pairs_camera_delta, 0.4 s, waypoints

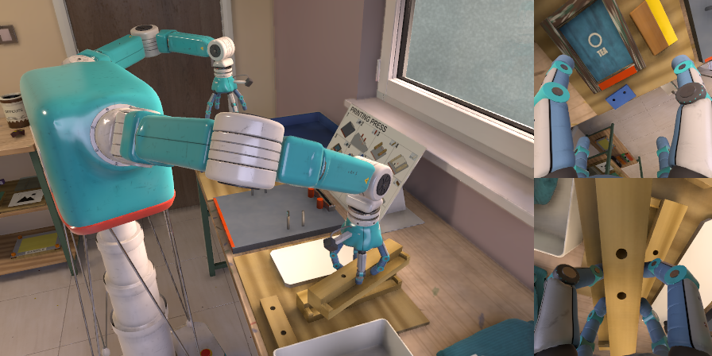R 188 187 835, 3 88 48, 13 -48 87, 48, tips 0 -30 122, 31 0 123, 0 31 122, -31 0 122. L -142 -232 1414, 3 88 48, 54 38 -74, 126, tips 0 73 123, 73 0 123, 0 -73 123, -73 0 123. Base. Camera 703, -3 -88 -48

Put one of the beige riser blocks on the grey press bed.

R: position x=-26 y=-32 z=+53 rotation rx=-1.0 ry=-29.2 rz=-15.9 grip=-15 thumb thumb_x=+0 thumb_y=+28 thumb_z=-14 index index_x=-38 index_y=+0 index_z=-22 middle middle_x=+0 middle_y=-38 middle_z=-21 ring ring_x=+37 ring_y=+0 ring_z=-21 | L: position x=+0 y=+0 z=+0 | base forward=+0 left=+0 turn_left=+0.0
